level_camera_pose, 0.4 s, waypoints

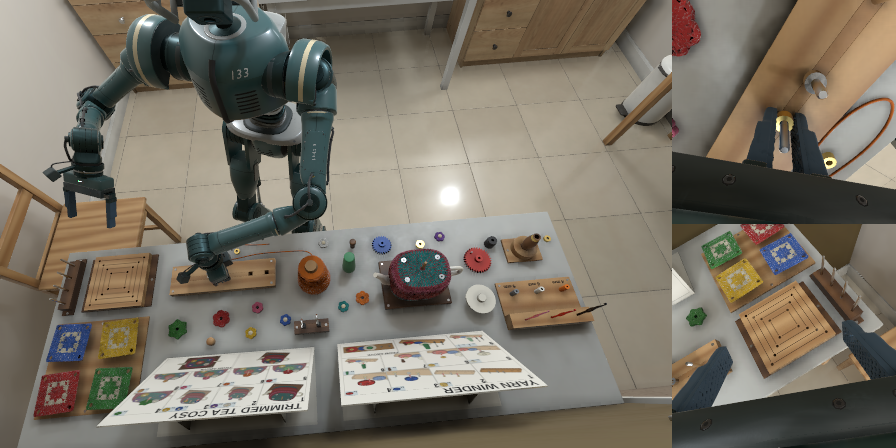R -680 824 430, -20 71 -68, -96 -1 27, 110. L -362 1018 332, -1 100 0, -43 0 90, 16. Base. Camera 1052, -2 90 44, 100 2 0
R330706358480571432404499527110 L409754333499600500457500590016 B500500500

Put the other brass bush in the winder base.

R343712358486572432402499519058 L410750333499600499457500590032
